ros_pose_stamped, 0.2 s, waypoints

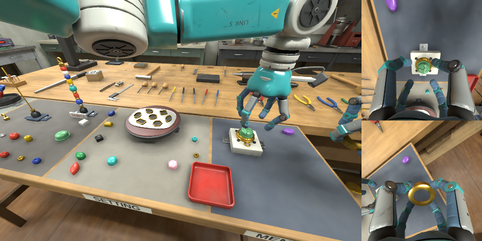R 471 -171 107, 41 11 -90, -80 -42 -42, 44, tips 0 -29 121, 29 0 122, 0 29 122, -28 0 122. L 496 -5 81, 0 1 -100, -50 -87 -1, 56, tips 0 34 123, 34 0 123, 0 -34 123, -34 0 123. Base. Head 26 35. Camera 156 38 281, 73 35 -58, 44 -90 0
right_pose: {position: {x: 0.4709, y: -0.1712, z: 0.1068}, orientation: {x: -0.830, y: 0.513, z: -0.151, w: 0.158}}
right_gripper: {position: 0.0444}
right_thumb: {thumb_x: 0.0000, thumb_y: -0.0291, thumb_z: 0.1214}
right_index: {index_x: 0.0294, index_y: 0.0000, index_z: 0.1216}
right_middle: {middle_x: 0.0000, middle_y: 0.0286, middle_z: 0.1217}
right_ring: {ring_x: -0.0284, ring_y: 0.0000, ring_z: 0.1215}
left_pose: {position: {x: 0.4956, y: -0.0048, z: 0.0807}, orientation: {x: -0.966, y: 0.258, z: 0.000, w: 0.005}}
left_gripper: {position: 0.0556}
left_thumb: {thumb_x: 0.0000, thumb_y: 0.0345, thumb_z: 0.1233}
left_index: {index_x: 0.0345, index_y: 0.0000, index_z: 0.1232}
left_middle: {middle_x: 0.0000, middle_y: -0.0345, middle_z: 0.1232}
left_ring: {ring_x: -0.0345, ring_y: 0.0000, ring_z: 0.1232}
base: {forward: 0.0000, left: 0.0000, turn_left: 0.000}
head: {pan: 0.451, tilt: 0.618}

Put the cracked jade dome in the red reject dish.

right_pose: {position: {x: 0.4707, y: -0.1713, z: 0.1069}, orientation: {x: -0.830, y: 0.513, z: -0.151, w: 0.158}}
right_gripper: {position: 0.0295}
right_thumb: {thumb_x: 0.0000, thumb_y: 0.0003, thumb_z: 0.1052}
right_index: {index_x: -0.0115, index_y: -0.0020, index_z: 0.0936}
right_middle: {middle_x: 0.0020, middle_y: -0.0104, middle_z: 0.0957}
right_ring: {ring_x: 0.0106, ring_y: -0.0020, ring_z: 0.0966}
left_pose: {position: {x: 0.4943, y: -0.0026, z: 0.0762}, orientation: {x: -0.966, y: 0.257, z: 0.000, w: 0.005}}
left_gripper: {position: 0.0462}
left_thumb: {thumb_x: 0.0000, thumb_y: 0.0295, thumb_z: 0.1233}
left_index: {index_x: 0.0295, index_y: 0.0000, index_z: 0.1232}
left_middle: {middle_x: 0.0000, middle_y: -0.0295, middle_z: 0.1232}
left_ring: {ring_x: -0.0295, ring_y: 0.0000, ring_z: 0.1232}
base: {forward: 0.0001, left: 0.0000, turn_left: 0.000}
head: {pan: 0.449, tilt: 0.618}
